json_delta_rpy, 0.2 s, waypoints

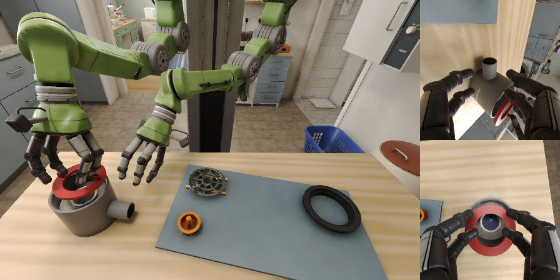R 555 -415 157, 38 -8 -92, -22 -98 0, 53, tips 18 -34 147, 18 34 147, -18 29 146, -18 -29 146. L 526 -294 102, 56 -46 -69, 67 -22 70, 52, tips 19 34 146, 18 -34 146, -18 -35 146, -18 34 146. Base. Camera 866 -178 468, -78 14 -61, 16 99 3

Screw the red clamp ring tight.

{"right": {"position": {"x": 1.0, "y": -1.0, "z": 0.0}, "thumb": {"thumb_x": 0.0, "thumb_y": -0.3, "thumb_z": 0.0}, "middle": {"middle_x": 0.0, "middle_y": 47.5, "middle_z": -5.0}, "ring": {"ring_x": 0.0, "ring_y": -46.5, "ring_z": -5.0}}, "left": {"position": {"x": 0.0, "y": -0.3, "z": 0.1}, "grip": 0.42, "thumb": {"thumb_x": 0.0, "thumb_y": -0.4, "thumb_z": 0.0}, "index": {"index_x": 0.0, "index_y": -0.1, "index_z": -0.1}, "middle": {"middle_x": 0.0, "middle_y": 0.1, "middle_z": 0.0}, "ring": {"ring_x": 0.0, "ring_y": 0.8, "ring_z": 0.0}}, "base": {"forward": -0.1, "left": 0.0, "turn_left": 0.0}}
